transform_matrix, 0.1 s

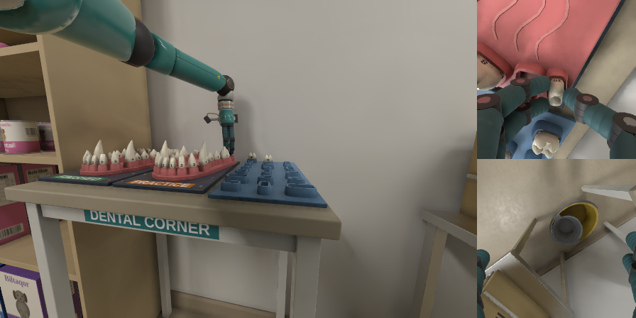R 433 -72 196, 0 0 -100, 0 100 0, 126, tips 0 -75 146, 12 74 147, -12 74 147. L 555 530 35, 2 -5 -100, 57 82 -3, 11, tips 0 14 145, 12 -14 147, -12 -14 147. Base. Head 46 8. Camera 159 66 88, 69 71 -14, 72 -70 0
right matrix: -1.000 0.000 0.000 0.433 0.000 1.000 0.000 -0.072 0.000 0.000 -1.000 0.196; gripper: 0.126; thumb: 0.000 -0.075 0.146; index: 0.012 0.074 0.147; middle: -0.012 0.074 0.147
left matrix: -0.822 0.570 0.022 0.555 0.568 0.821 -0.047 0.530 -0.045 -0.026 -0.999 0.035; gripper: 0.011; thumb: 0.000 0.014 0.145; index: 0.012 -0.014 0.147; middle: -0.012 -0.014 0.147
base: 0.000 0.000 0.000
head: 0.800 0.145

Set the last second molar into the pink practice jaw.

left matrix: -0.822 0.570 0.022 0.554 0.568 0.822 -0.046 0.531 -0.044 -0.026 -0.999 0.035; gripper: 0.017; thumb: 0.000 0.018 0.145; index: 0.012 -0.018 0.147; middle: -0.012 -0.018 0.147
